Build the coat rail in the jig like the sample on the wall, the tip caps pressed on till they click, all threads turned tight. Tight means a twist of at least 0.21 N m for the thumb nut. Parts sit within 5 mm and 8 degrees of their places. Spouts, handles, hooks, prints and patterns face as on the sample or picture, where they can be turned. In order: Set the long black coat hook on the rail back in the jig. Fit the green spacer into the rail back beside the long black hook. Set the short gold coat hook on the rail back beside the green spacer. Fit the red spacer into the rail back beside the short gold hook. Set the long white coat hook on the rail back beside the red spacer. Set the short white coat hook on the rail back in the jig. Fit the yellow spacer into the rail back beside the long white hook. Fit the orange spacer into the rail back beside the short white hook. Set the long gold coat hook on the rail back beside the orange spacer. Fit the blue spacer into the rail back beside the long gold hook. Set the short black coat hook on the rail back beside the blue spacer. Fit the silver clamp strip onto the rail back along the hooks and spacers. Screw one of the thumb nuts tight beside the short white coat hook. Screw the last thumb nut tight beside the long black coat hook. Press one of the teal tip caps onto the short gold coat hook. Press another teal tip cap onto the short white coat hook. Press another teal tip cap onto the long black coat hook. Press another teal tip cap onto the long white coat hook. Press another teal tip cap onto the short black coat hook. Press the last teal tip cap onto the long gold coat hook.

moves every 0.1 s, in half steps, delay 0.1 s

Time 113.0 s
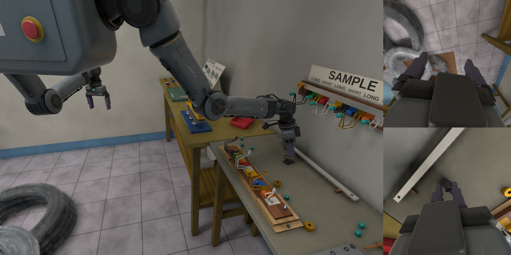C528 R614630437530595489465500406015e517560408 L371611523500600500599500485094e361569435

R500500500
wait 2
R500498500
R500492500
R497486497
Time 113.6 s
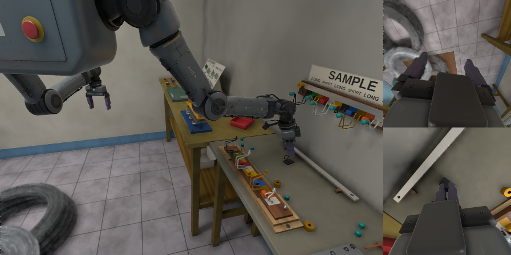C528 R614630437530595489465500406010e517560407 L371611523500600500599500485094e361569435

R486484483499500497500
R470484468
R448486444499502497500
R433482425497504495500
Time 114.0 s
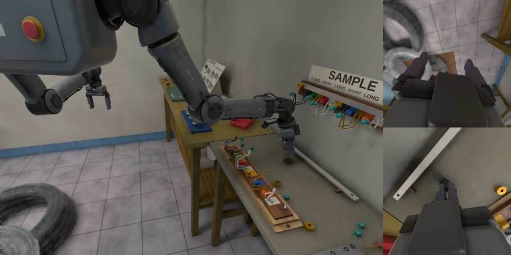C528 R609626432532594489465500406010e509565399 L371611523500600500599500485094e361569435

R420480412498504493500
R412478412498506493500
R403476420500508494500
R399472433502512494500
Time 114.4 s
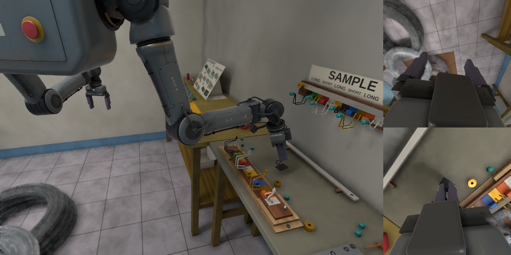C528 R591621413536592486462501408010e490571378 L371611523500600500599500485094e361569435

R397472453504516493500
R403478470506516495500
R422500482507514498500
R447522490505510497500
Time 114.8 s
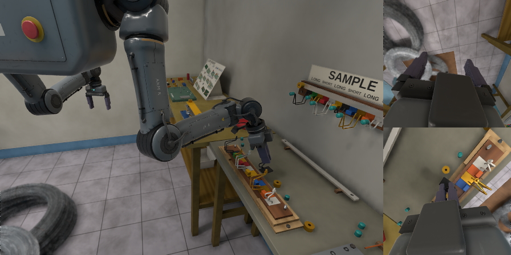C528 R569616404539591486452507412010e478568361 L371611523500600500599500485094e361569435

R470528497503506499500
R488524498
R500514500
R502506501
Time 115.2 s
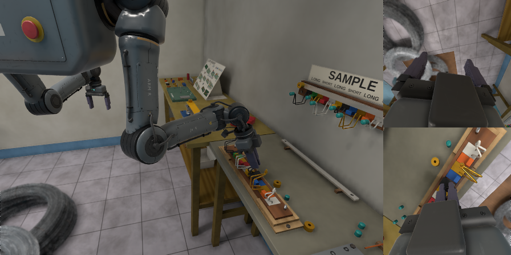C528 R563621403539591486449509414010e472569363 L371611523500600500599500485094e361569435

hold
hold
hold
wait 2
R499502497
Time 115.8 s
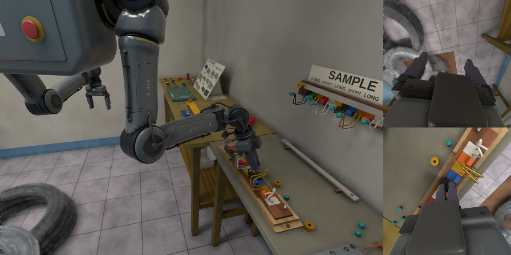C528 R564622403539591486449509414010e471569363 L371611523500600500599500485094e361569435

R499506497
R500510500
R500510500501500498500
R498506499
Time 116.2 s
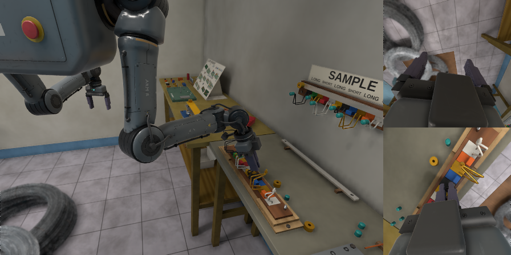C528 R564624403539591486449509414010e469570365 L371611523500600500599500485094e361569435

R496502499499500502500
R503502499497500510500
R508504500495500517500
R508504500497500516500
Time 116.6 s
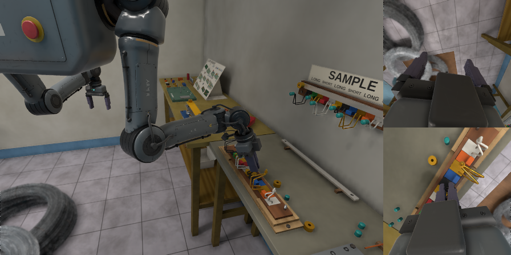C528 R564625403533593484449504414010e474570365 L371611523500600500599500485094e361569435

R506502502499500510500
R502502501498500506500
hold
hold
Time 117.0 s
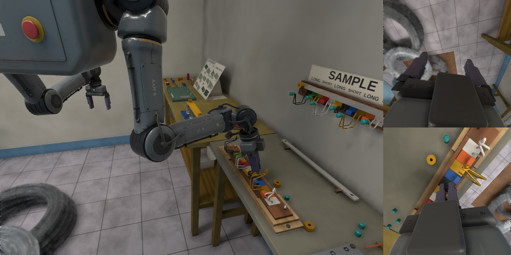C528 R565625403528595483449500414010e477570365 L371611523500600500599500485094e361569435

hold
R500500500500500500517
R500500500
hold
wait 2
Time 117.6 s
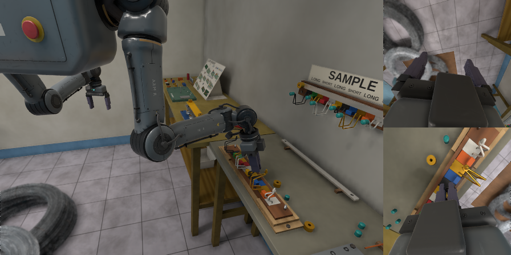C528 R565625403528595483448500414018e477570366 L371611523500600500599500485094e361569435

hold
R500498500
R495488503
R494476506
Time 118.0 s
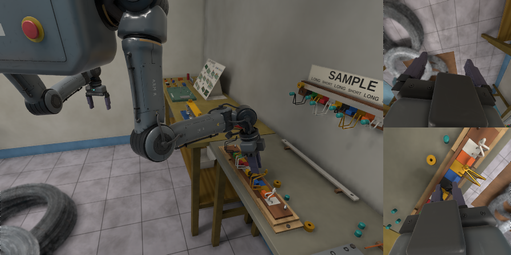C528 R564624403528595483448500414027e478570364 L371611523500600500599500485094e361569435

R498464508501502496500
R507458511505506491503
R531466514512512483500
R557480518518518474500
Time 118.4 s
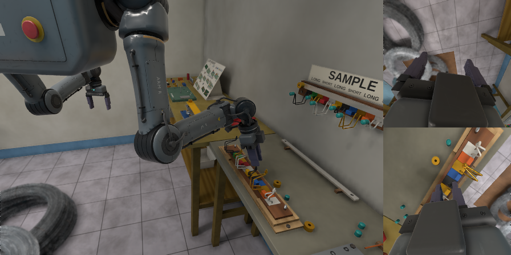C528 R567616405534593486445508417027e481568361 L371611523500600500599500485094e361569435

R578498518525522468500e433534622
R591512518528524465500e430528652
R595522519529524467500e464514644
R600524523532524472500e506502615
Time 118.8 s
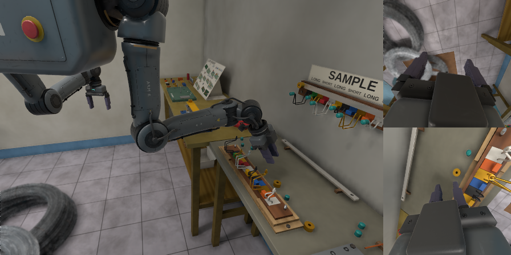C528 R586617409554584496437538432030e471574389 L371611523500600500599500485094e361569435

R604526528531524480500
R604528535530524491500
R605530541529522503500
R601532544525520514500
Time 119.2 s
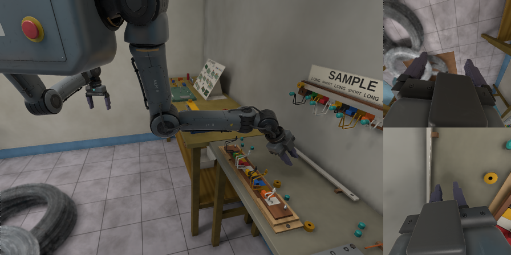C528 R608624416560580504429555455030e486571407 L371611523500600500599500485094e361569435

R599532545523520522500
R591530545519520525500
R574528538514518521500
R558524529511514518500
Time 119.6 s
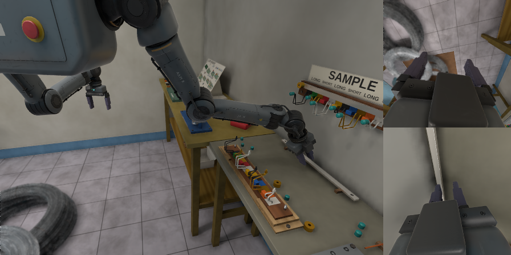C528 R628631426547588508416547474030e516558414 L371611523500600500599500485094e361569435

R538520518507508513500
R522512509505504506500
R507508504
hold
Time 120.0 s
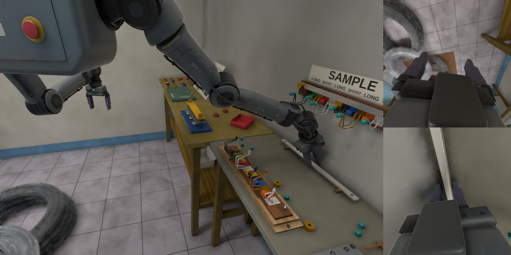C528 R634634429542590510412543480030e529549413 L371611523500600500599500485094e361569435

hold
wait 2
R500500500
R500498500 L500502500
Re496512501 L500510500e500510500
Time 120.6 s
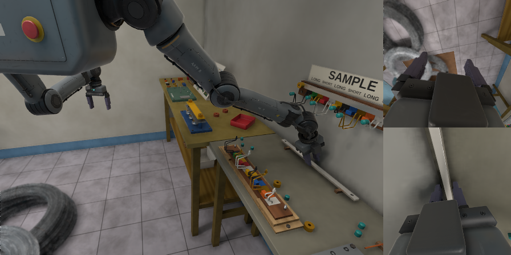C528 R634634429542590510412543480030e528550413 L371611523500600500599500485094e361569435

R500500500499500502500e491528503 L500520500e500520500
Re487538507 L500526500e502530501
R500498500500500500500e486542506 L500530500e502532501
Re487542507 L500532500e500532500
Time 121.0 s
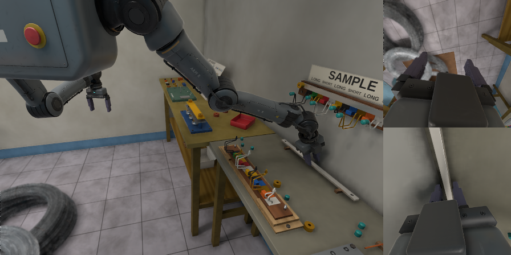C528 R634634429541591510412542480030e526557414 L371616523500600500599500485094e361574435

R500500500e491536503 L500530500e500530500
R500502500e493528502 L500524500e500524500
R500502500e497518501 L500514500e500516500
hold
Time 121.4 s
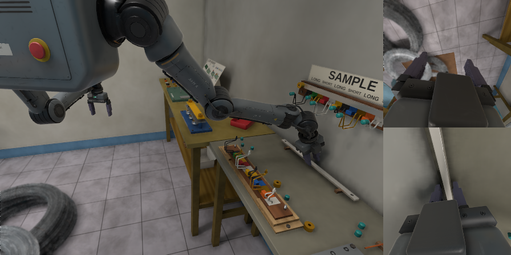C528 R634634429542590510412543480030e524563415 L371622523500600500599500485094e361580435

hold
hold
hold
hold
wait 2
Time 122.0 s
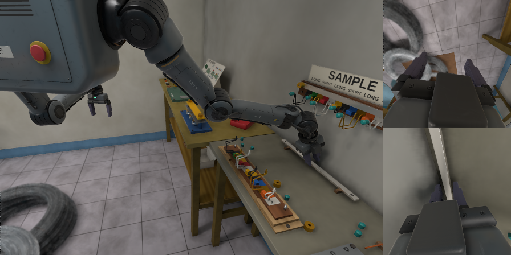C528 R634634429541590510412543480030e524563415 L371622523500600500599500485094e361580435

R506510500
R510522501
R512524502
R510520503498500499471
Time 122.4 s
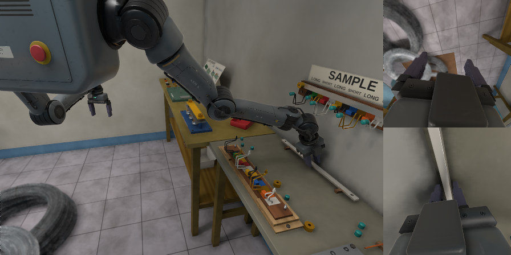C528 R636638429541590510412543480030e528561414 L371622523500600500599500485094e361580435

R506512502
hold
hold
hold
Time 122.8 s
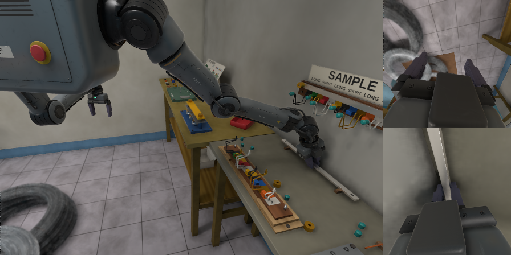C528 R637639429542590509412543479021e530559414 L371622523500600500599500485094e361580435

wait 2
Re498508485
Re497516470
R501500498e497516463
Re501512463
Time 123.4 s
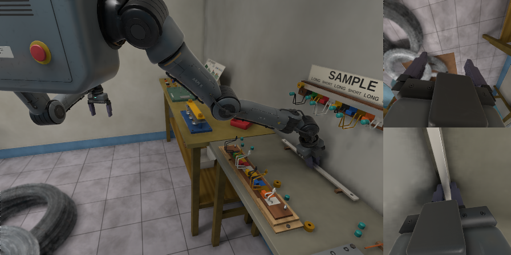C528 R636639429542590509412543480021e529562409 L371622523500600500599500485094e361580435

Re506506462
Re507502463
Re511498464
Re514492467
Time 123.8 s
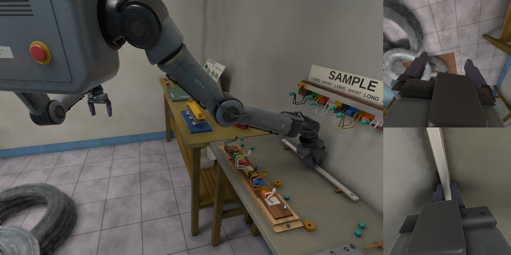C528 R637639429542590509412543480021e530563400 L371622523500600500599500485094e361580435

Re518488468
R498498499e513492473
R494490498e500504481
R483484495
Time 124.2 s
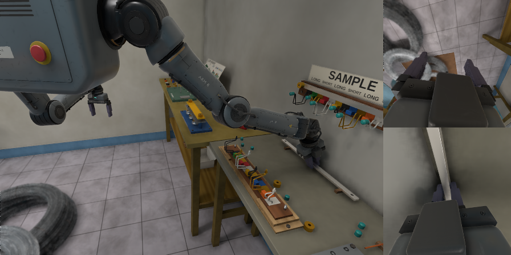C528 R636639429542591509412542479021e532561395 L371622523500600500599500485094e361580435

R466482489
R441480480
R415476469
R394474463498498499500
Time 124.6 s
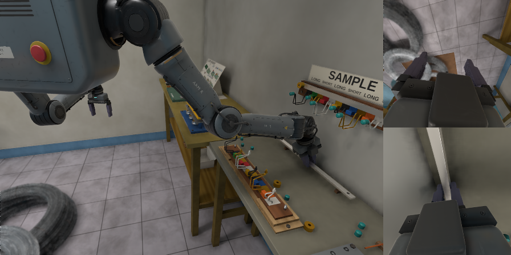C528 R626634426542590509412543479021e518573386 L371622523500600500599500485094e361580435

R384472462e387550452
R381470465e386540463
R382468470e383532478
R380472475502500501500e382524489
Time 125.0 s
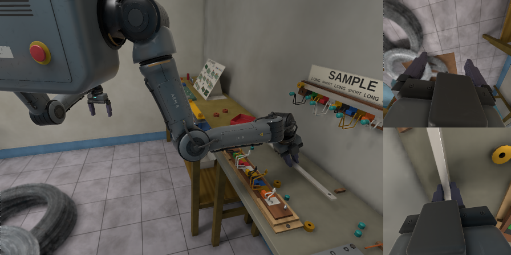C528 R600628418542590509412543478021e492582378 L371622523500600500599500485094e361580435

R379480479e383514493
R391496481501498503500e395504486
R411514483
R439526487
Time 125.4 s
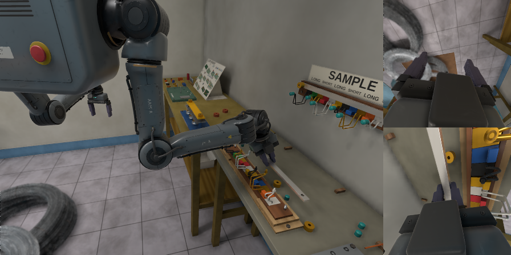C528 R575625413542590510412543478021e469583373 L371622523500600500599500485094e361580435

R464526493
R482518498
hold
hold
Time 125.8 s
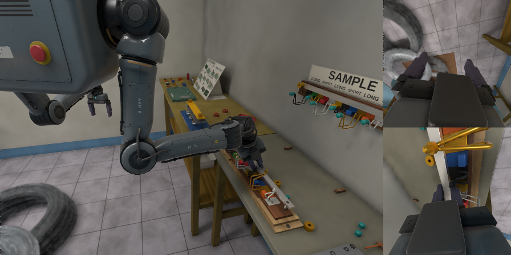C528 R568630411541591510412542478021e465581368 L371622523500600500599500485094e361580435

hold
hold
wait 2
R500502500
R500506500
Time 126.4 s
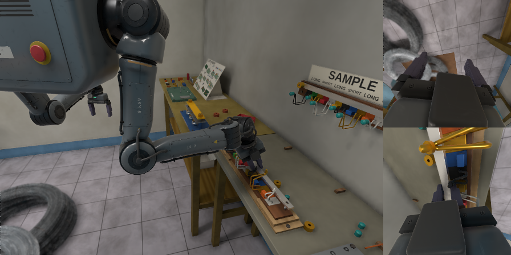C528 R568630411541591510412542478021e465581368 L371622523500600500599500485094e361580435

R500510500
R500512500501500503500
R502510501500502506500
R501506503496500511500
